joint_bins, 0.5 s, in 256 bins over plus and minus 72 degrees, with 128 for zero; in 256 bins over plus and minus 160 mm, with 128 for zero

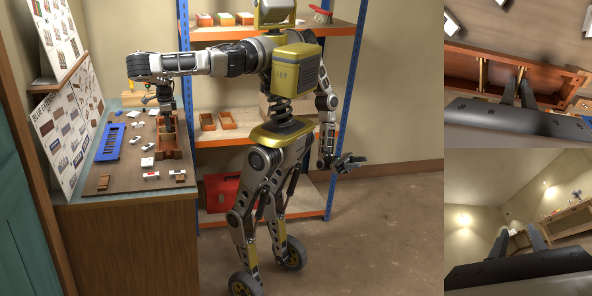R joints -21 22 -79 40 97 -102 29, -293 -202 780, -84 22 49, 12 97 -22, 40. L joints 93 60 -118 113 -98 66 -73, 377 266 886, -1 -2 -100, 79 -61 0, 14. Torso joints 463. Base. Camera -741 1078 1504, 62 -63 -47, -72 -70 -1

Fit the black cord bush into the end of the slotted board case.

128 128 128 128 128 128 128 93 132 126 136 120 141 132 137 32 128 128 128 128
